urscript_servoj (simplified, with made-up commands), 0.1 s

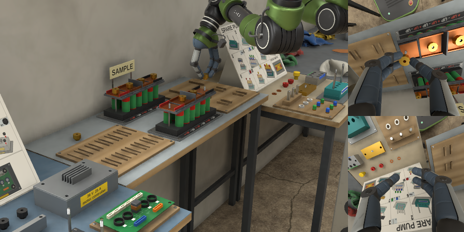R joints 29 -8 122 -40 -103 -112, 328 -439 1058, 0 1 -100, 35 94 1, 26, tips 0 -22 145, 12 21 146, -12 21 147. L joints -42 6 96 -39 -109 -85, 423 -1 996, -1 -3 -100, 44 90 -3, 13, tips 0 15 145, 12 -15 147, -12 -16 146. Torso joints 816. Base. Camera -234 1439 1463, 44 -82 -37, -88 -48 2
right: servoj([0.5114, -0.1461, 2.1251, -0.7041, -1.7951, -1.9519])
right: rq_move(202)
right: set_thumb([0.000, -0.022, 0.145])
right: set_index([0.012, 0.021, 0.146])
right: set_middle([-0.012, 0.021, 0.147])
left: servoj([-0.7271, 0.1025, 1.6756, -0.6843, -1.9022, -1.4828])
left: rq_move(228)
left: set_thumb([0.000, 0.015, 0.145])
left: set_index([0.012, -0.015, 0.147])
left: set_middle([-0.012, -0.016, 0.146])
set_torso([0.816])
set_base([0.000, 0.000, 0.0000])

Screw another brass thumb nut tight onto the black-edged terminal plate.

right: set_thumb([0.000, -0.022, 0.146])
right: set_middle([-0.012, 0.021, 0.146])
left: servoj([-0.7274, 0.1019, 1.6573, -0.6802, -1.8875, -1.4694])
left: rq_move(255)
left: set_thumb([0.000, 0.007, 0.142])
left: set_index([0.012, -0.008, 0.144])
left: set_middle([-0.012, -0.009, 0.144])
set_base([0.000, 0.000, 0.0005])
